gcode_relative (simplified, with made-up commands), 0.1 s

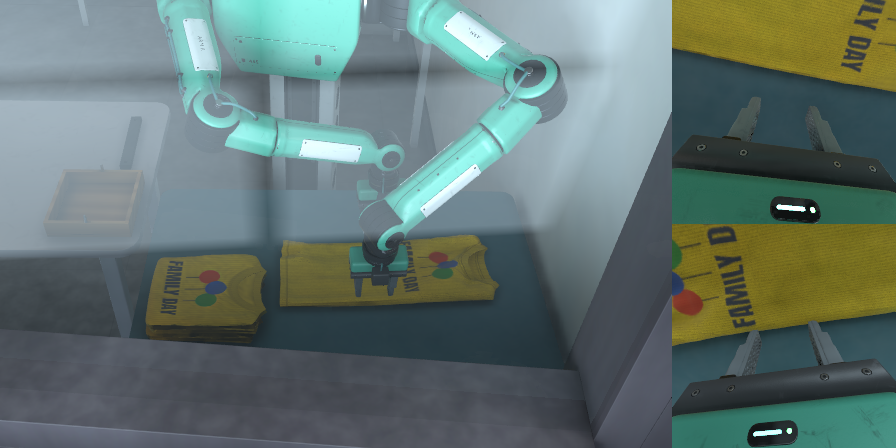R 334 256 69, 11 3 -99, 24 -97 -1, 58. L 549 264 97, -12 -2 -99, -22 98 0, 56. Base. Camera 1551 292 1230, -72 -8 -69, -14 99 3

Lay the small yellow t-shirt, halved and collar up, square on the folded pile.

T2 G91 G1 X-7.8 Y4.6 Z-4.9
